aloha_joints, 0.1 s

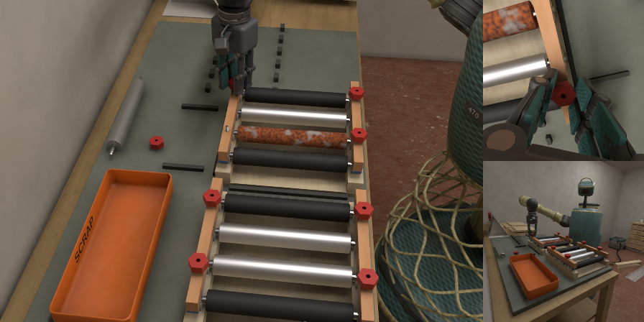R joints 127 51 63 114 -68 -83 -157, 658 -224 130, 0 1 -100, 54 -84 0, 27. Torso joints 432. Base. Camera 977 692 814, -25 -68 -69, -94 34 0
[2.219, 0.886, 1.095, 1.985, -1.188, -1.457, -2.736, 0.24, 0.432, 0.000, 0.000, 0.000]

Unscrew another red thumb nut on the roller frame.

[2.228, 0.882, 1.083, 1.985, -1.183, -1.450, -2.660, 0.34, 0.432, 0.000, 0.000, 0.000]
